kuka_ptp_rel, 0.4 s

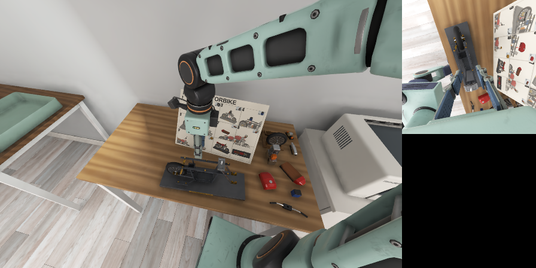R joints 34 11 92 117 -12 64 -40, 258 280 238, 0 0 -100, 98 22 0, 42. Torso joints 296. Base. Camera -9 165 649, 60 25 -76, 38 -92 0

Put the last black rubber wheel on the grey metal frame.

PTP_REL {A1 19.19, A2 8.43, A3 10.64, A4 2.63, A5 -8.55, A6 2.53, A7 -4.54}
SET_torso({t1 -0.9})
